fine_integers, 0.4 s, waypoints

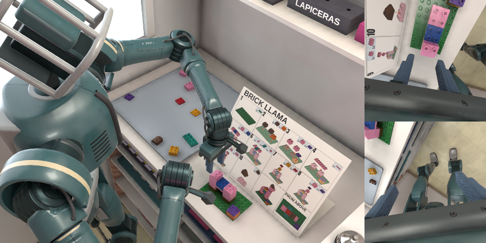R 298 -77 215, -7 26 -96, -5 -96 -26, 110. L 420 138 119, 0 1 -100, -69 -72 -1, 42. Base. Camera 347 -661 1120, -3 70 -71, 100 3 -1
29839,-7749,21452,-28737,563,1059,11000,41961,13820,11887,-29088,11646,46,4246,0,0,0

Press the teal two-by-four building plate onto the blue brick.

29820,-7717,21445,-28745,565,1055,11000,40037,18591,12305,-30418,7582,15,7311,-16,-13,1
